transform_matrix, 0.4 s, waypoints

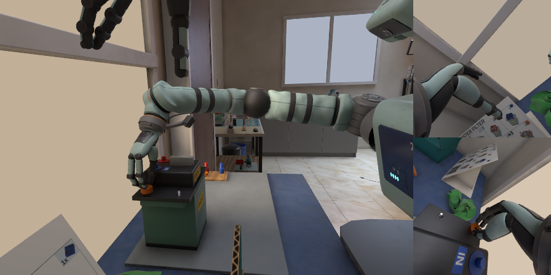R 649 -6 198, -1 0 -100, 33 94 -1, 14, tips 13 26 105, 20 53 106, 5 52 105. L 538 239 445, 34 0 -94, -94 0 -34, 81, tips 13 10 103, 18 -89 104, 3 -90 105. Base. Camera 426 501 413, 15 -96 -22, -99 -15 -4
right matrix: -0.943 0.334 -0.009 0.649 0.334 0.943 -0.002 -0.006 0.008 -0.005 -1.000 0.198; gripper: 0.014; thumb: 0.013 0.026 0.105; index: 0.020 0.053 0.106; middle: 0.005 0.052 0.105
left matrix: -0.001 -0.941 0.339 0.538 -1.000 0.001 0.000 0.239 -0.001 -0.339 -0.941 0.445; gripper: 0.081; thumb: 0.013 0.010 0.103; index: 0.018 -0.089 0.104; middle: 0.003 -0.090 0.105
base: 0.000 0.000 0.000

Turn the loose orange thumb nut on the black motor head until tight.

right matrix: -0.685 0.728 -0.007 0.648 0.728 0.685 0.002 -0.005 0.006 -0.004 -1.000 0.191
left matrix: -0.001 -0.940 0.342 0.537 -1.000 0.002 0.002 0.240 -0.003 -0.342 -0.940 0.445
